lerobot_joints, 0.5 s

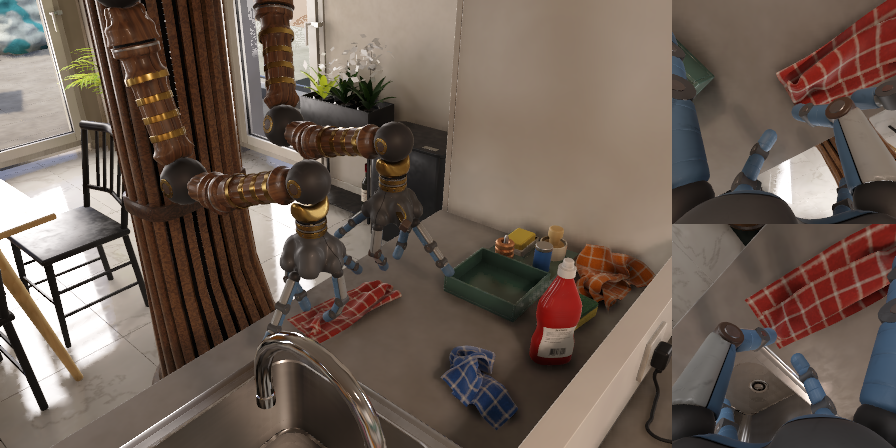R joints 0 11 4 101 -1 -110 -4, 609 -273 974, 1 0 -100, 100 0 1, 35, tips 0 -27 179, 145 0 158, 0 28 179, -142 0 161. L joints -54 27 40 85 -18 -105 104, 636 -34 982, 0 0 -100, 2 -100 0, 36, tips 0 28 179, 145 0 158, 0 -28 179, -146 0 158. Torso joints 602. Base. Camera 1223 -991 1686, -54 69 -48, 80 60 -3
{"right_j1.pos": 0.1, "right_j2.pos": 10.7, "right_j3.pos": 3.7, "right_j4.pos": 100.5, "right_j5.pos": -0.6, "right_j6.pos": -110.5, "right_j7.pos": -3.9, "right_grip.pos": 18, "right_thumb_x.pos": 0.0, "right_thumb_y.pos": -27.2, "right_thumb_z.pos": 179.1, "right_index_x.pos": 145.2, "right_index_y.pos": 0.0, "right_index_z.pos": 158.1, "right_middle_x.pos": 0.0, "right_middle_y.pos": 27.9, "right_middle_z.pos": 178.9, "right_ring_x.pos": -142.4, "right_ring_y.pos": 0.0, "right_ring_z.pos": 160.9, "left_j1.pos": -54.4, "left_j2.pos": 27.1, "left_j3.pos": 40.5, "left_j4.pos": 84.7, "left_j5.pos": -17.7, "left_j6.pos": -105.2, "left_j7.pos": 103.6, "left_grip.pos": 19, "left_thumb_x.pos": 0.0, "left_thumb_y.pos": 28.0, "left_thumb_z.pos": 178.5, "left_index_x.pos": 145.1, "left_index_y.pos": -0.2, "left_index_z.pos": 158.4, "left_middle_x.pos": 0.1, "left_middle_y.pos": -28.1, "left_middle_z.pos": 178.8, "left_ring_x.pos": -146.0, "left_ring_y.pos": 0.0, "left_ring_z.pos": 157.5, "t1.pos": 602.2, "forward.pos": 0.0, "left.pos": 0.0, "turn_left.pos": 0.0}

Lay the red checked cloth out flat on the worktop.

{"right_j1.pos": 0.4, "right_j2.pos": 9.9, "right_j3.pos": 4.0, "right_j4.pos": 101.6, "right_j5.pos": -0.5, "right_j6.pos": -110.8, "right_j7.pos": -3.9, "right_grip.pos": 18, "right_thumb_x.pos": 0.0, "right_thumb_y.pos": -27.5, "right_thumb_z.pos": 179.2, "right_index_x.pos": 146.3, "right_index_y.pos": 0.0, "right_index_z.pos": 157.0, "right_middle_x.pos": 0.0, "right_middle_y.pos": 27.7, "right_middle_z.pos": 179.0, "right_ring_x.pos": -147.2, "right_ring_y.pos": 0.0, "right_ring_z.pos": 157.1, "left_j1.pos": -50.6, "left_j2.pos": 26.5, "left_j3.pos": 35.8, "left_j4.pos": 84.2, "left_j5.pos": -15.6, "left_j6.pos": -105.4, "left_j7.pos": 84.5, "left_grip.pos": 19, "left_thumb_x.pos": 0.0, "left_thumb_y.pos": 28.1, "left_thumb_z.pos": 178.6, "left_index_x.pos": 145.8, "left_index_y.pos": -0.2, "left_index_z.pos": 157.9, "left_middle_x.pos": 0.1, "left_middle_y.pos": -28.1, "left_middle_z.pos": 178.2, "left_ring_x.pos": -146.5, "left_ring_y.pos": 0.0, "left_ring_z.pos": 157.6, "t1.pos": 602.2, "forward.pos": 0.1, "left.pos": 0.0, "turn_left.pos": 0.0}
